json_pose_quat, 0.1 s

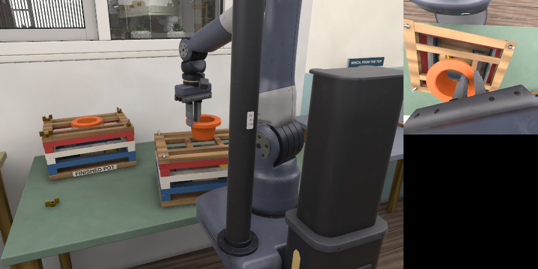R 347 112 248, 0 1 -100, -32 95 1, 17. Base. Camera -546 417 549, 88 -33 -34, -35 -94 0
{"arm": {"position": [0.347, 0.112, 0.248], "rotation": [0.002, -0.162, 0.987, 0.004], "gripper": 0.017}, "base": [0.000, 0.000, 0.000]}

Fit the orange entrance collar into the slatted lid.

{"arm": {"position": [0.348, 0.113, 0.244], "rotation": [0.004, -0.161, 0.987, 0.001], "gripper": 0.011}}
